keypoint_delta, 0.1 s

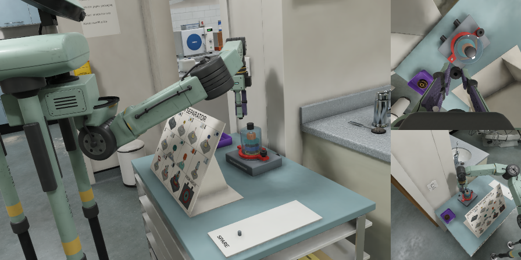R 135 342 1187, -1 100 -1, -30 -1 -95, 23. Base. Camera 547, -4 32 95, 99 12 0

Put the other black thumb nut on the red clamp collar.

R496547514500499494506500509 B500500500
